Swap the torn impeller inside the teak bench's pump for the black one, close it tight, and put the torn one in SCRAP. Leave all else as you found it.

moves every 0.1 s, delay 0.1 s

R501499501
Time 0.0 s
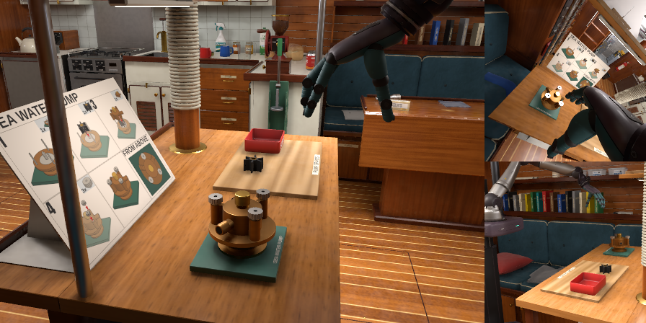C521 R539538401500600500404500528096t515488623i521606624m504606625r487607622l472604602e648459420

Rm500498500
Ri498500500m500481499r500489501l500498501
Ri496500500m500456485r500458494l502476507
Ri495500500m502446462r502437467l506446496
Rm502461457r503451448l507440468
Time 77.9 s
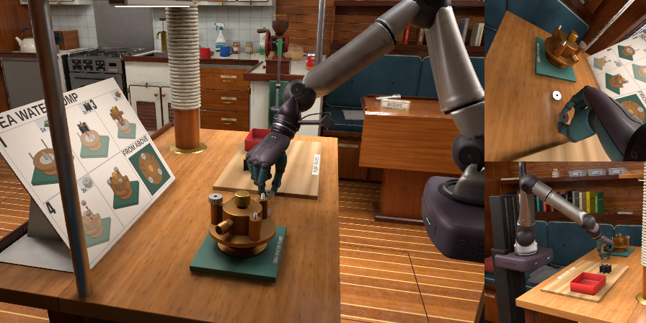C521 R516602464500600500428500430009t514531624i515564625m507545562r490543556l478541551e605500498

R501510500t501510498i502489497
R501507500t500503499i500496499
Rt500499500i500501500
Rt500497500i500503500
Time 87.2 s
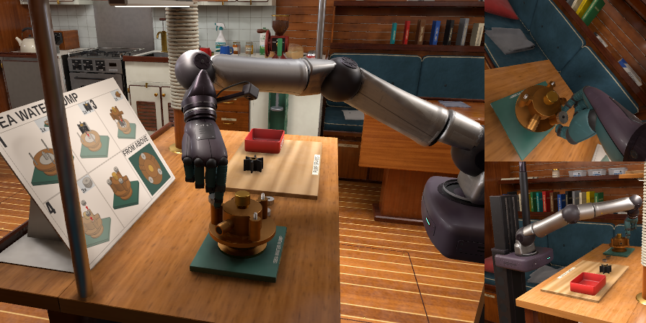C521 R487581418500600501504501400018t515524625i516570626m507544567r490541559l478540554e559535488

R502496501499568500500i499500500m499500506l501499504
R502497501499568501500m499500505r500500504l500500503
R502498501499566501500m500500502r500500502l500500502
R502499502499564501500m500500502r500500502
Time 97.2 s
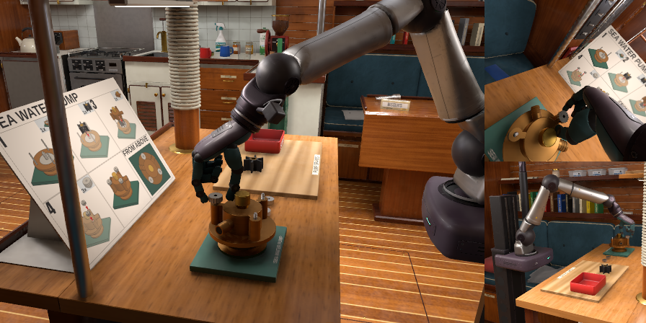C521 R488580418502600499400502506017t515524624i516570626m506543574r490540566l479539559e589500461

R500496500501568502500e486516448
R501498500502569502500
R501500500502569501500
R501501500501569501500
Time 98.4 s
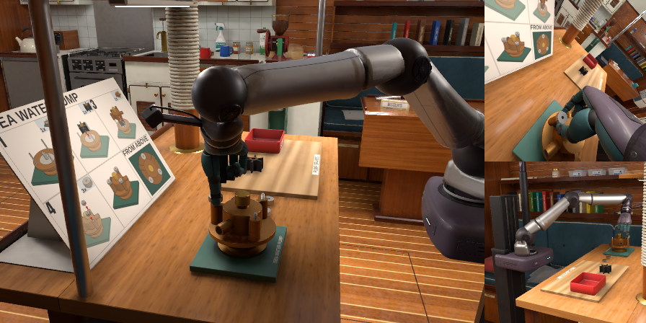C521 R488581418500600500502500600010t515529624i515563626m506544572r491540564l479539558e569525432

Rt501510498i502489497m500500497r500500497
R500499500500487500500t501508498i501490497m500500497l501501498
R500499501500466500500t501510498i501488497m500500497r500500497l500500498e522465518
R500498501499447500500t502512497i503486496m500500497l500500498
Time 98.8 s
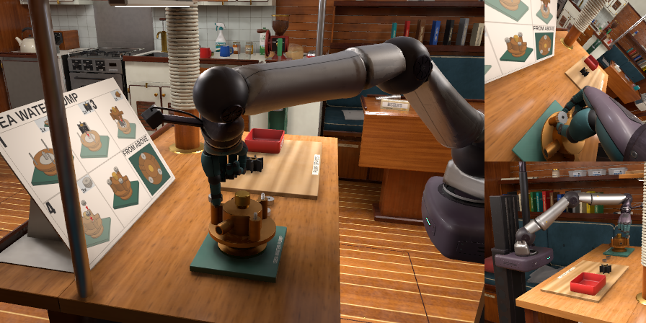C521 R488581418501600500488500599010t514529624i515564626m507544568r491540561l479540555e571521434

R501498501499436501500t503513497i503484495m500500497r499500497l500500498
R501499500499432501500t503509498i502489497m500500497l500501498
R501499500500432501500t503508498i501491497m500500497r500501498l500501498
R501499499500433501500t502510498i501490497m500501498
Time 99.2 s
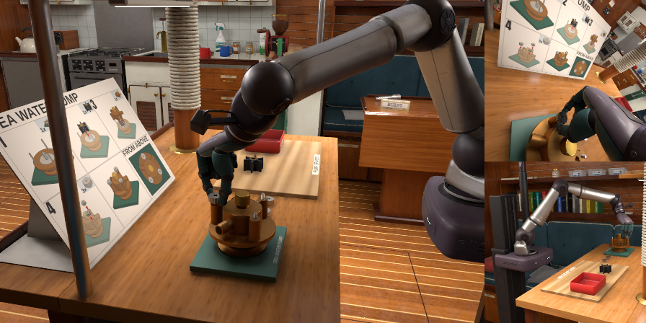C521 R488581418501600500422501563010t515528624i515563626m507544564r490540558l479540552e584504447

R502499499500435501500t501508498i501492497r500502499l500501499e516483551
R502499499499437500500i501490497
R502500499499438500500t501509498i502488497
R501500499499439500500t500510498i502485496r499501499
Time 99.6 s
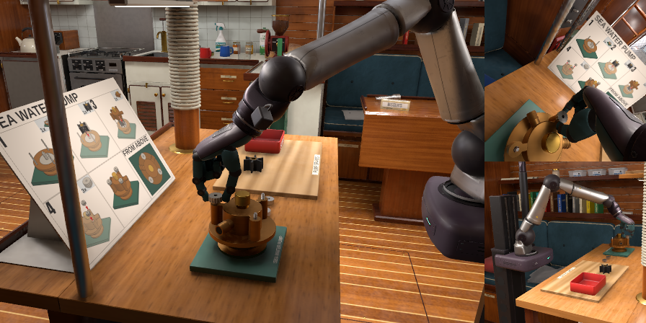C521 R488581418501600501400501491010t515530624i515565626m507545563r490542557l478541551e588500465

R501500499499439500500t501511497i503483495
R501499500498439500500t502513496i503481494m500500499e460545571
R502499500498437500500t503514496i503481494
R502499500498434499500t503515496
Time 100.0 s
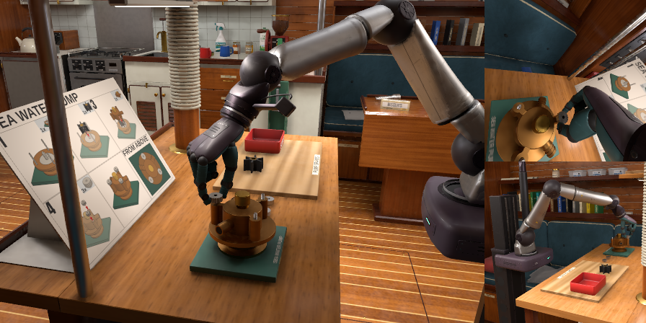C521 R487581418500600502431501427010t514530624i515563626m507545563r490542556l478541551e577512488

R502499500499432499500
R502499500499432499500
R503499501499436499500t503514496i503484495
R503500501499442499500t503511497i502486496
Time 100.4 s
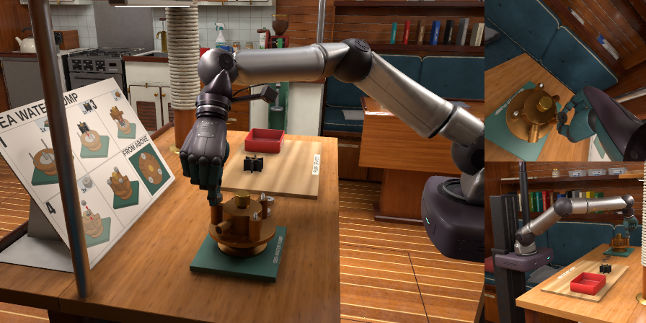C521 R487580418499600500504500400010t514529624i515563626m507545562r490542556l478541551e560534488

R503500501500450499500t502508498i502490497
R503500501500465499500t500502499i500497499
R503499501501484499500t499499500i500501500
R502499502501511500500t500497500i500503500e503497515
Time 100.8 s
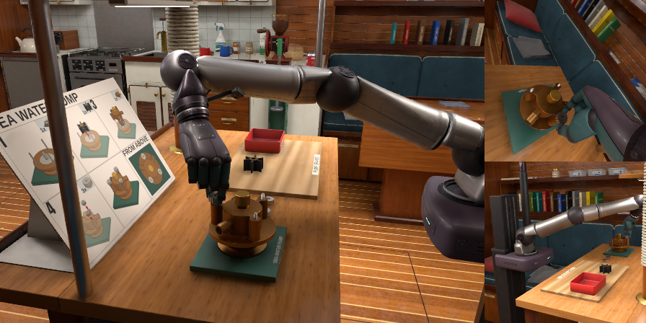C521 R487580417500600499548499412012t514527624i515564626m507545562r490542556l478541551e552544472

R502499502501532500500t500496500i500506500m500500501r500500501
R502498503500548500500t501494500i500507500m500500502r500498503l500499504
R502497501499558500500t501498500i500504500m500499507r500498506l500499503
R502497501499565501500m500498508r500499504l501497504
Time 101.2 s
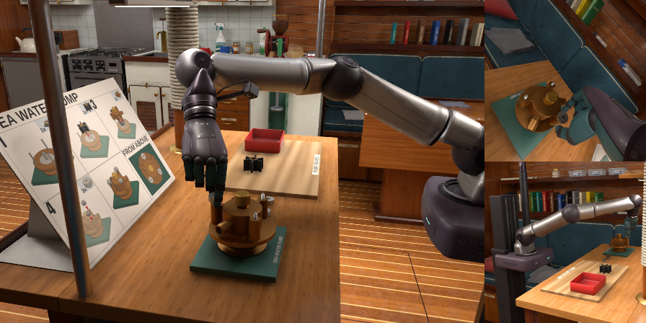C521 R487580418500600501504501400020t515522624i515571626m507545565r490541560l478540554e560535488

R502496501499568501500i500499499m500499508l501498503
R502496501499568501500r500500502l501499503
R502498501499566501500
R502499501499564501500m499500501r500500502l501500502e547443446
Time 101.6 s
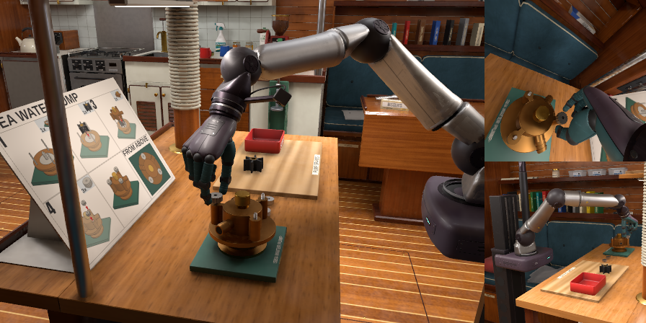C521 R488580418501600501432502427019t515523624i515570625m507543573r490540563l479539558e577513488

R502499502500562501500r500500502
R501497502500562502500m500500501r500500502l500500501
R501496502500563502500r500500502l500501501e522482434
R500495501500564502500
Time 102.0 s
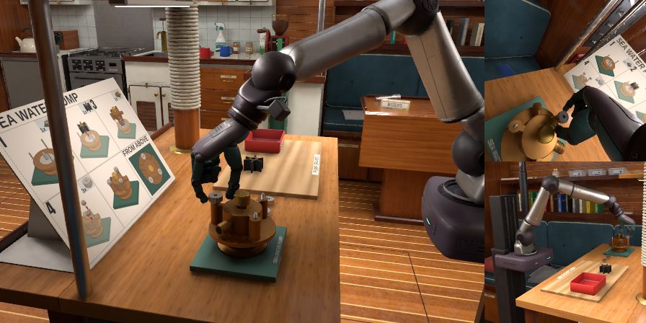C521 R488580418502600500400502491019t515523624i515570625m506543574r490540565l479539559e588500465

R500496502500566502500
R500497501501568502500
R501499501502569502500
R502501500502569501500
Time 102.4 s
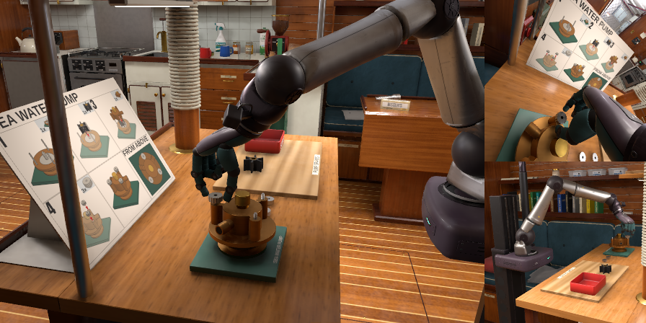C521 R488579418501600499424501564018t515524624i515570625m507543574r490540566l479539560e584504447

R502502500501569501500
R502503500501568500500t500503500i500498500
R502502500501552500500t500512500i500490500
R502501500501530500500i500490500
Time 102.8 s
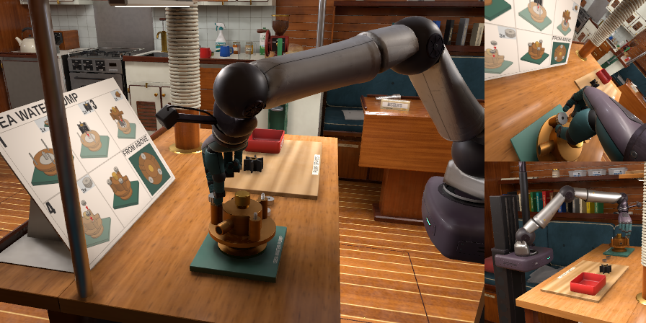C521 R488580418500600500490500600013t515528624i515567625m507543574r490540566l479539560e571521433

R502499501500497500500t500504500i500494500e500498503
R502499502500468500500t501503498i501497498m500500499r500500499l500500499e519468519
R502499502500447500500t502510496i502492496m500500497r500500497l500500497
R502499501500437500500t501515495i502488496l501500497
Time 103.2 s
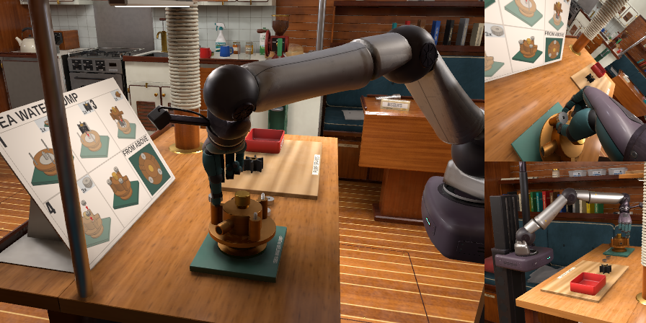C521 R488580418500600500469500595010t516529624i516564625m507543573r490540565l478539558e575515437

R501499501500433501500i502489497m500500497r500500497
R501499501500431501500t500515496i502488497m500500497r500500497l501501498
R501499501500432501500m500500497l501500498
R501499501499433500500m500500497r500500497l500500498
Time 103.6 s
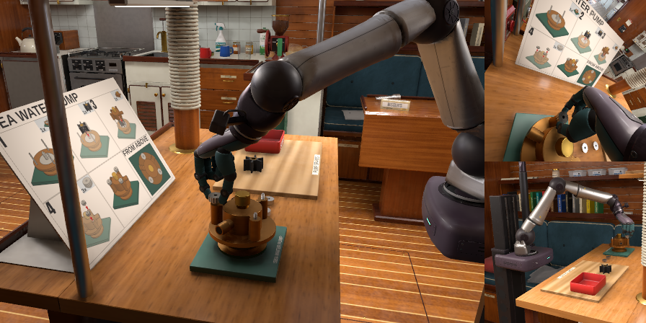C521 R488581418501600501406501535008t516531624i516564625m507543569r490540561l479540555e587502451

R501499501499435500500i501487496m500500497l500500498e503494557
R501500501499437500500t499513496m500500497r500501497l500500498
R501500501499439501500
R501500501499439501500m500500497r500501498l500501498e468533572
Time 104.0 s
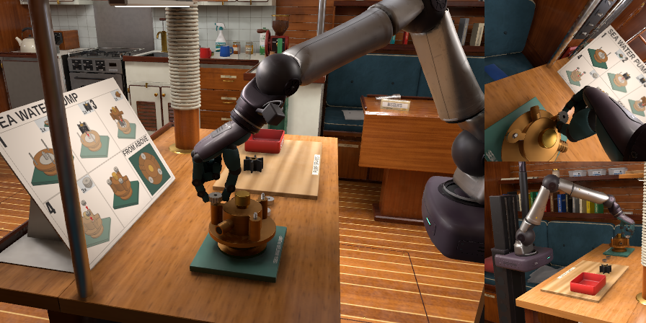C521 R488581418501600502404502471008t515531624i515564625m507544565r490541558l479540553e586502471

R501499501498438501500
R500498501498435500500
R500498501498433499500t502513496m500502499r500501499l500501499
R500499501498432499500
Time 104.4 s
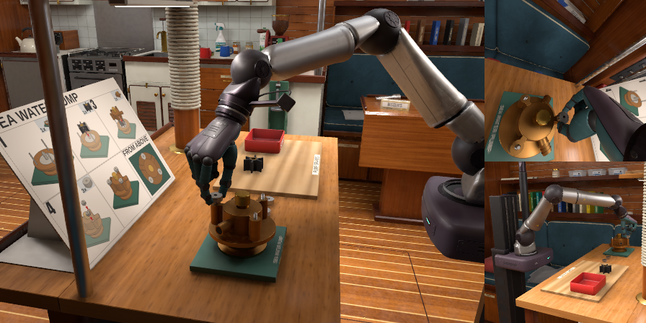C521 R488580418500600502459502409009t515531624i515564625m507545563r490542557l478541551e572519491

R500499501498432499500
R501499500498437499500
R501499500499442499500
R502499500499453499500t499508498i501492498
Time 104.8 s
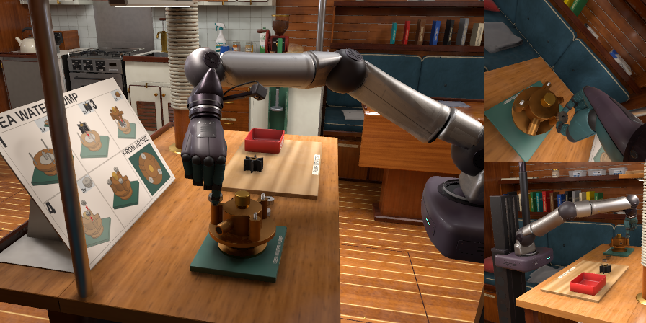C521 R487580418499600500523500403009t516531624i515564625m507545562r490542556l478542551e556538483

R502499500500468499500t499501500i500499500
R502499501500483499500t499498500i500502500
R502500501t500497500i500504500
Rt499497500i500504500
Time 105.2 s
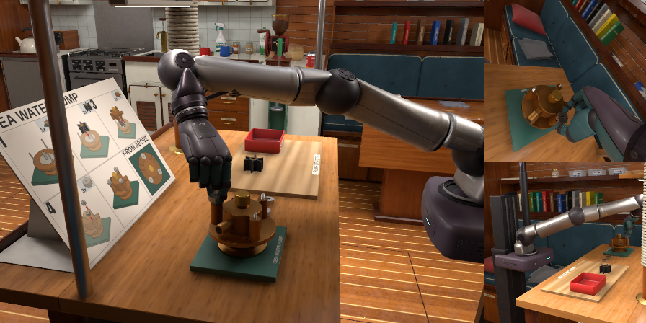C521 R488580418500600500550500413013t516528624i515566625m507545562r490542556l478542551e552544470

Rt500498500i500502500
Rt500497500m500499503r500499502l500499502
Rt499498500i500501500m500498507r500499504l500499503
R501499501500506501500m500498507l501497504
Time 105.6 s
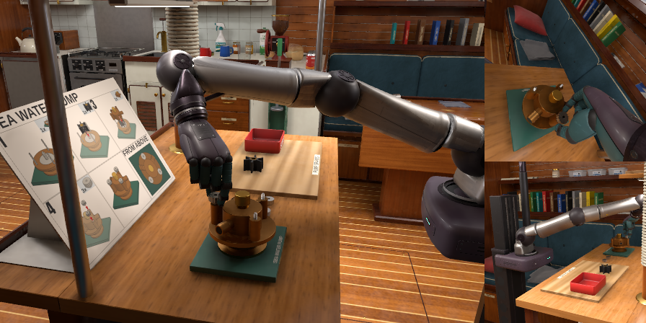C521 R488580418500600500550500414017t516525624i515569625m507544566r490541558l478541553e551545470

R501499501500521501500t499499500m499499507r500499506l501499505
R502498502500537500500m499500505e518477555
R502497502500551500500m500500502r500500504l500500503
R502496501499560500500m500501502r500500502
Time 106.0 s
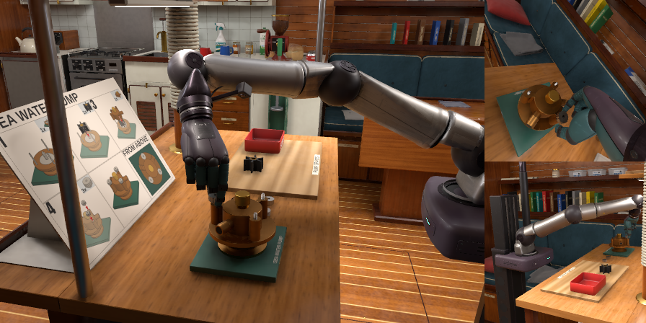C521 R487580418500600501518501402018t515524624i515570625m506543573r490540564l479539558e557538484

R502496500499565501500r500500502l500500502
R503496501499568501500
R503497501499567501500e553434487
R502498501499566501500
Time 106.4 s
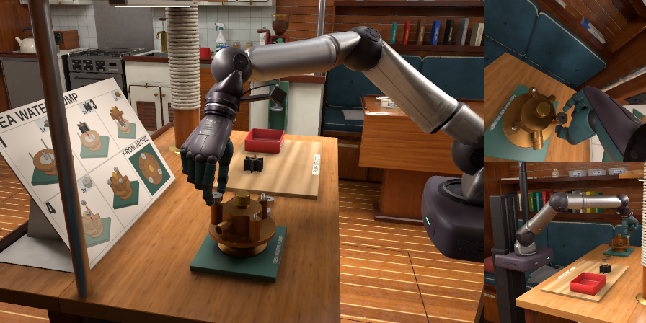C521 R488579418501600501443502418018t515524624i515570625m506544574r490540566l478539560e574517491

R501499501499564501500
R501498501500562502500
R501496502500561502500e530471432
R501495502500562502500e519485436
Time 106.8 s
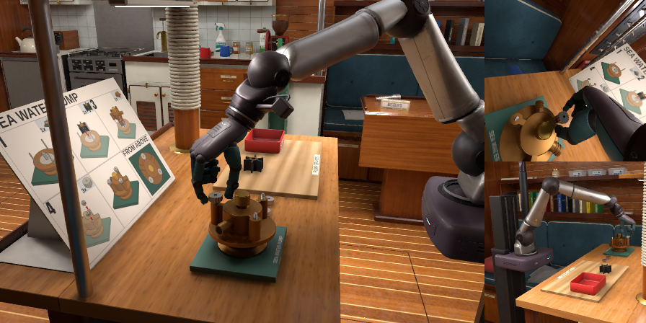C521 R488580418502600500403502477018t515524624i515570625m506544574r490540566l478539560e587501469

R500495502500564502500e506498442
R500496501501566502500e493509444
R501497500502568501500
R501499500502569501500
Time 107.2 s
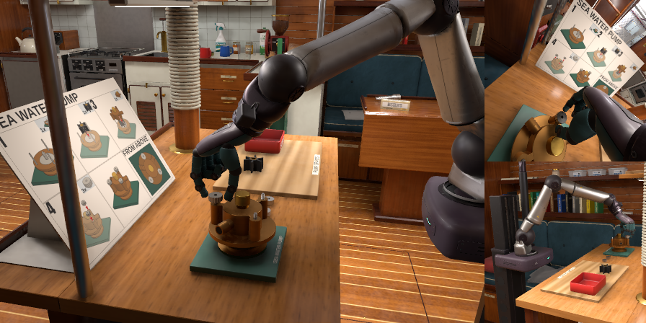C521 R488579418501600499414501551018t515524624i515570625m506544574r490540566l478539560e586502451

R501500499501569501500
R502501499501569501500
R503502499501566500500t500506500i500495500
R503501499501548499500t500512500i500489500
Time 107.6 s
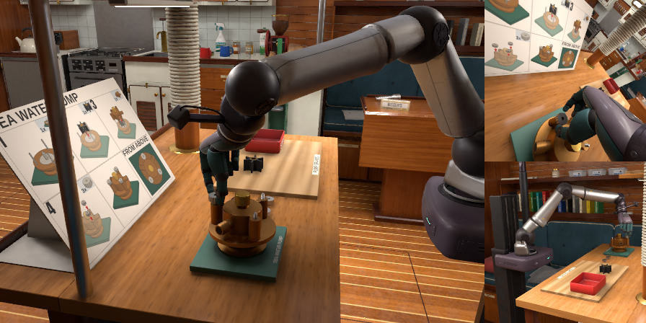C521 R488580418499600499478501598016t515525624i515569625m506544574r490540566l478539560e574517436

R503500499501524499500i501489500
R502499501501489500500t501502499i500500499
R502499501500462500500t502506497i501495497m500500498r500500498l501500498e524463521
R502499501500441500500t502512496i502490496m500500497r500500497
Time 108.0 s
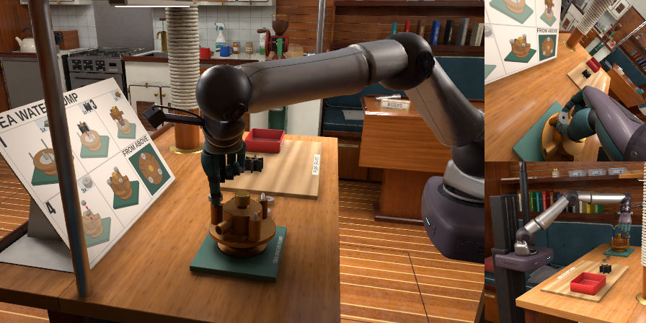C521 R488580418500600500482500598010t515529624i515565625m506544574r490540566l479539559e573519435

R502498502500432500500t501512496m500500497l501500497
R502498501500427500500t499514496i501489497m500500497r500500497
R502498501500425501500m500500497r500500497l500500498
R502498501500428501500m500500497r500500497l500500498
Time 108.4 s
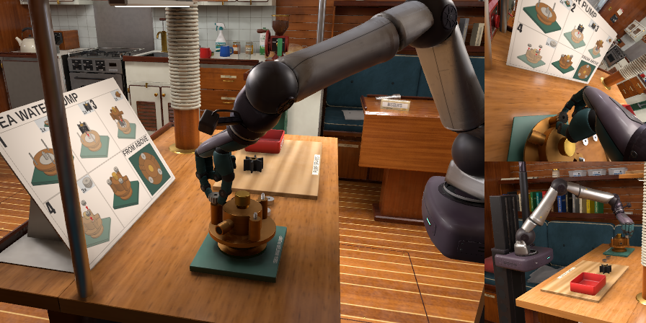C521 R488581418501600500410501543009t517530624i515564625m506544569r491540561l479539556e586503450

R502499501500433501500m500500497r500500497l500500498e510488555
R501499501499438501500t498512497i502488497m500500497r500500497l500501498
R501499501499440500500
R501499501499440500500t498511497i502487496m500500497r499501498l500501498
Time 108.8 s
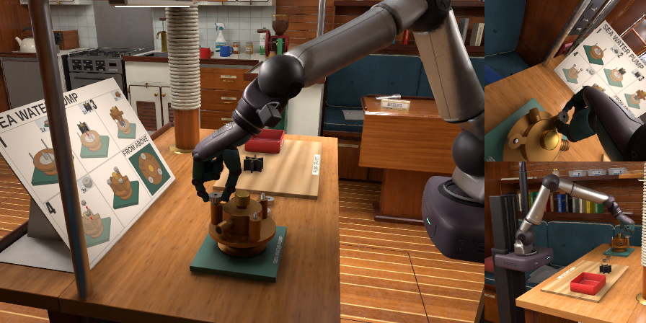C521 R488580418501600501402501479008t516531624i515565625m506544566r491540559l479540553e587501468

R500499501499438500500e462542572
R500499501498435500500
R500498501498432500500t501511496m500501498r500501499l500501499
R500498501498429500500
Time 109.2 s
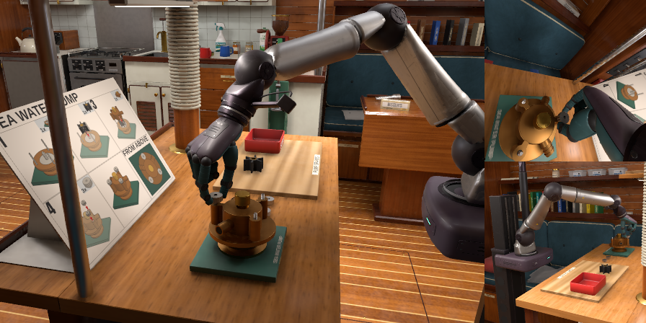C521 R488580418500600502452502412009t514530624i515564625m506545563r490541557l478541552e574517490

R500498501498429500500
R500499501498431499500r500501499
R501500501499437499500
R501500501499450499500
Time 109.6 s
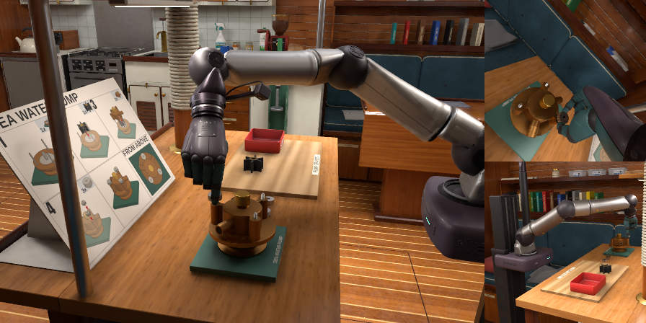C521 R488580418499600500520501402009t515530624i515563624m506545562r490542556l478542551e557537484

R502500501500464499500
R502500501500480499500
hold
hold
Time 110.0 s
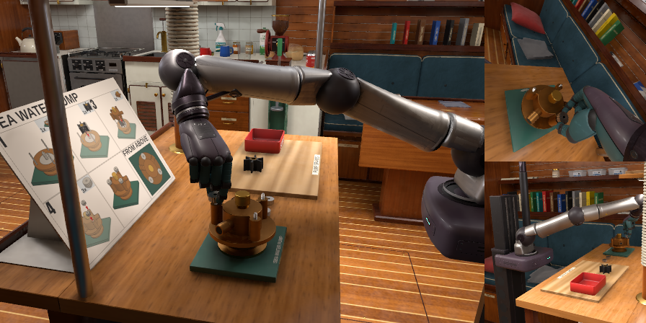C521 R488580418500600500550500413010t515530624i515563624m506545562r490542556l478542551e552544471

hold
R501488501500501500500
R502476503500503500500
R505469511500511500500
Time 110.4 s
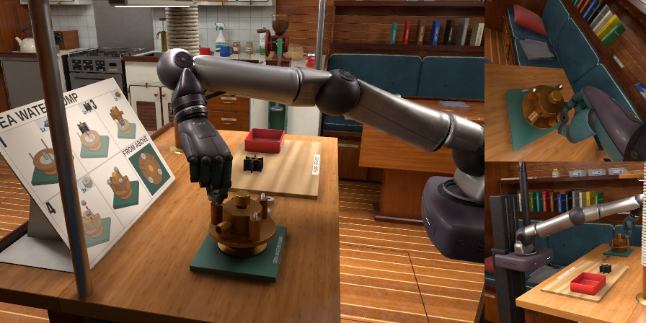C521 R488577418500600500549500413009t514530624i515563624m506545562r490542556l478542551e552543469

R508471523500520500500e516477545
R513479539500529500500
R517487551500535500500
R521496559500540500500
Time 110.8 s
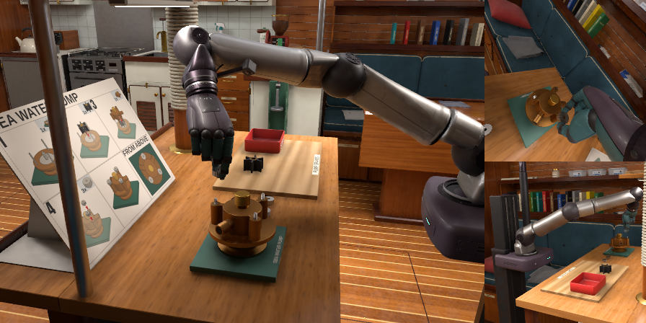C521 R491569428500600501522501402009t514530624i515563624m506545562r490542556l478542551e561533489

R523504563499543500500
R523517562499545500500
R521529557499545500500e567471547
R517543547500544500500
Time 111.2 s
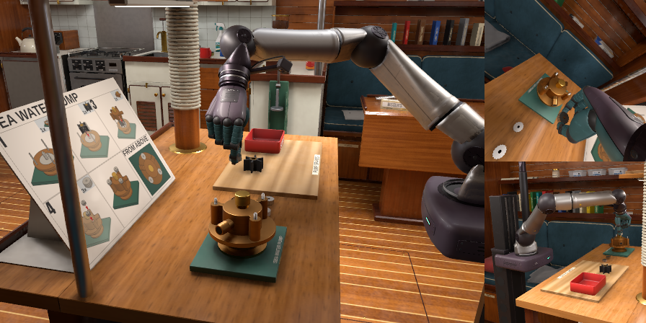C521 R499576451500600500464500407009t514530624i515563624m506545562r490542556l478542551e584521511

R513552536500543500500
R509554523500534501500
R505551513500523501500
R503542506500511501500
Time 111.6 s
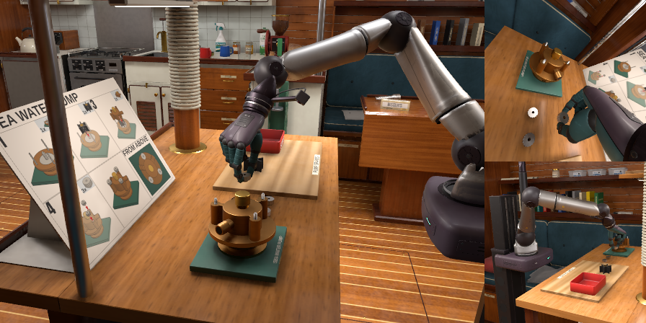C521 R502592459500600500433500426009t514530624i515563624m506545562r490542556l478542551e596514514

R501533503
R501520501
hold
hold
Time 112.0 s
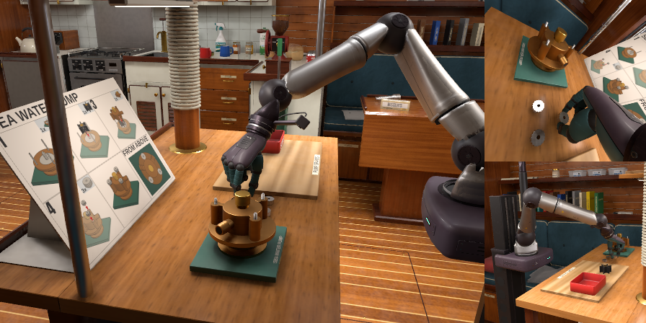C521 R502601460500600500430500428009t514530624i515563624m506545562r490542556l478542551e594516515

hold
R501503500
R501507500
R501511500
R501511500t501510498i501492498r500501500
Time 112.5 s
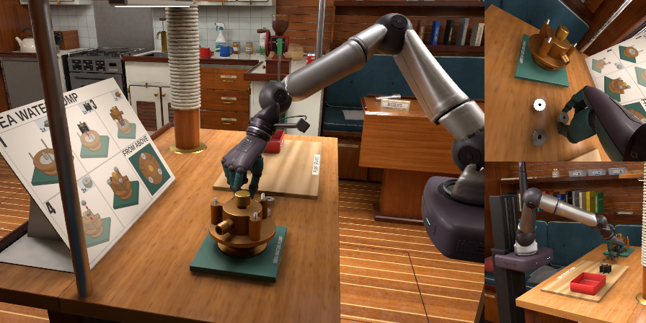C521 R502603460500600500430500428009t514530624i515563624m506545562r490542556l478542551e593517515

Rt500503499i500497499r500501500
Rt500499500i500501500r500499500
Rt500497500i500503500r500499500
Rt500495500i500505500
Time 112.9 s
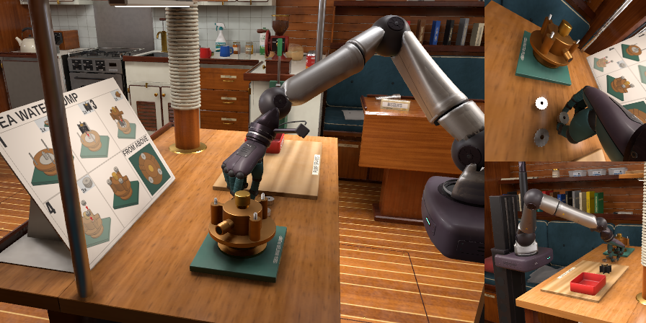C521 R502605460500600500431500428012t514528624i515566625m506545562r490542556l478542551e593517515

Rt501493500i500507500m500499505r500499504l500499501
Ri500505500m500498507l501498505
Ri500503501m500499508r500499507l500499504
Rm500500506l500499502
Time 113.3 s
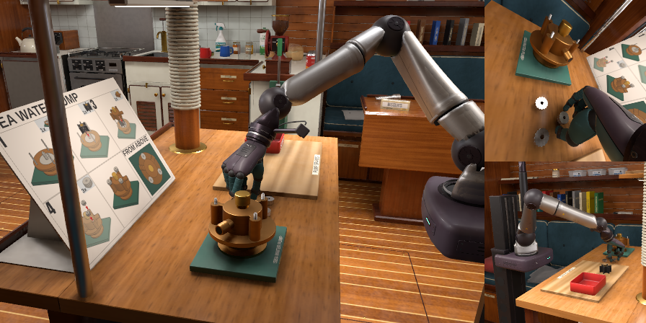C521 R502605460500600500430500428021t515522624i515572625m506543569r490541561l478540555e593517515

Rm500500505r500500504l500500502
Rt500500501m500500502
R501500500m500500502r500500502
Rl500500502
hold
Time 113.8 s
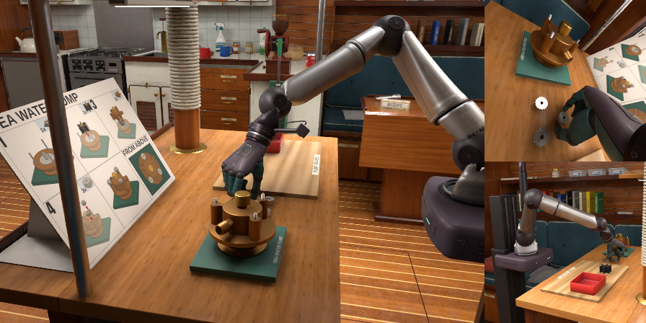C521 R502605460500600500430500428022t515521625i515572626m507543574r490540566l478540558e593517515

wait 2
R501489500l501499501
R501478500
R501469500
R501468500
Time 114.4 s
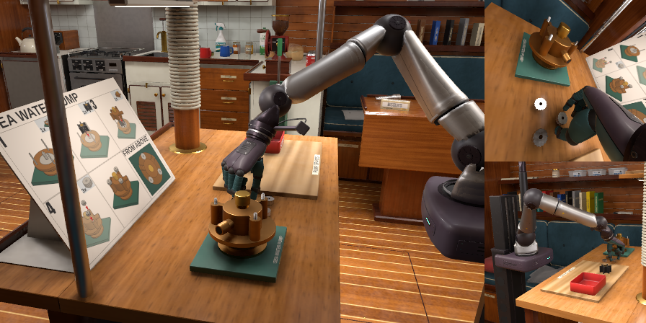C521 R502599460500600500430500428022t515521625i515573626m507543574r490540566l479539559e595515514

R501477500
hold
hold
hold
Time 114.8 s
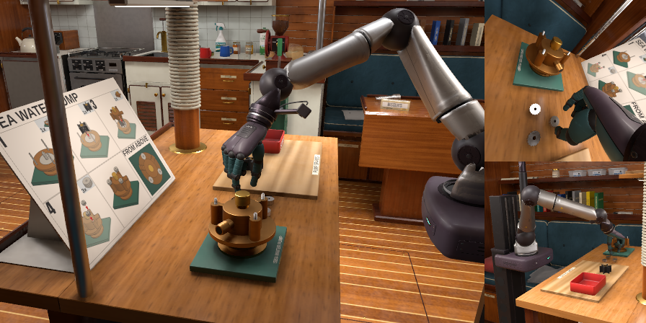C521 R502594460500600500430500428022t515521625i515573626m507543574r490540566l479539559e597513513

hold
Rt500496501i499505501
Rt500486501i499516501
Rt500476500i500526499
Rt501473498i501526497
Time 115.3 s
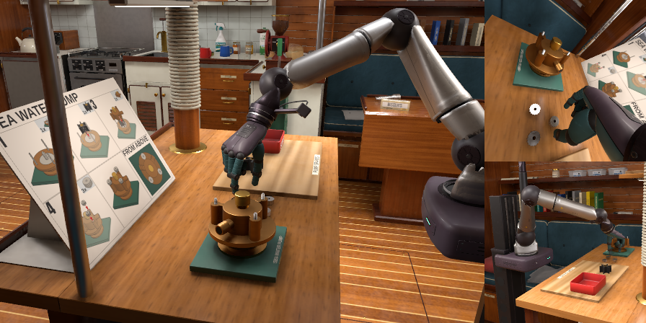C521 R502594460500600500430500428052t515503626i514595626m507543575r490540566l479539559e597513513

Rt500480497
hold
Rt500497499
hold
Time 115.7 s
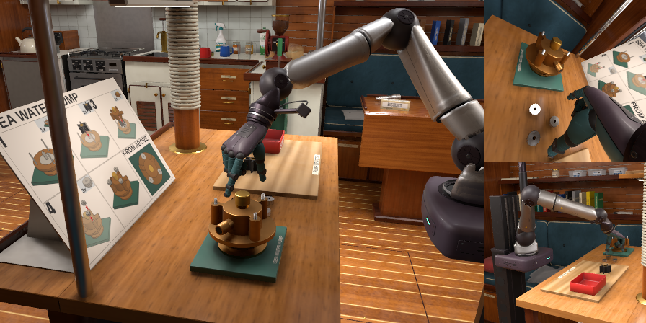C521 R502594460500600500430500428071t515488623i515605624m507543575r490540566l479539559e597513513

R501497501500501500500
R501488500500505500500t500502501i500498501
R501477499500511500500t500505501i500496501
R501469497500514500500i500496501
R501466496500516500500t500508502i500498501m500500499
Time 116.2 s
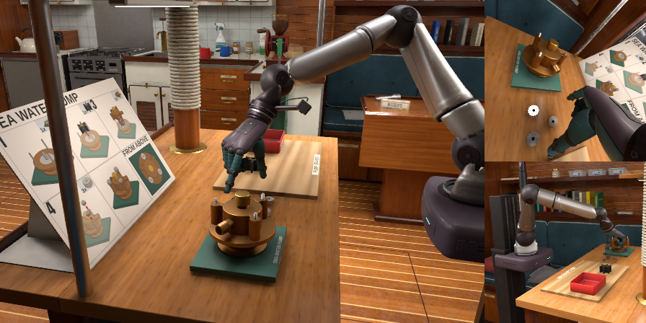C521 R502588459500600500424500435065t515492624i515599626m507543575r490540566l479539559e600508509

R501467493500516500500t500504501i500499500m499500500
R501467490500516500500t500502501m500500499
R501469486500516501500t500500499m500500501
R500471483500516500500t500505499i499497499
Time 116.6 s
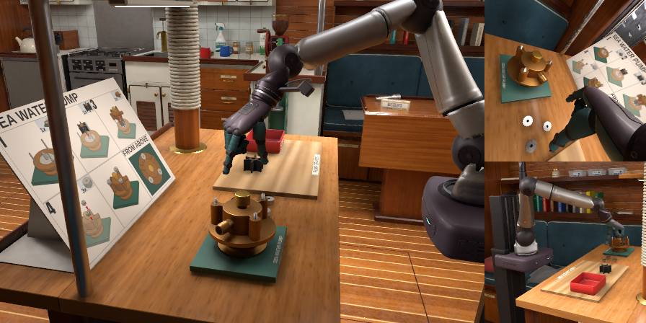C521 R502578457500600500414500449059t515496625i515597626m506543574r490540566l479539559e606500498

R500476478500517500500t500502499
R500481473500516500500t500503499i500497499
R501488469500516500500t500504499i500495499m500500499
R501493468500516500500t500505499i500494497
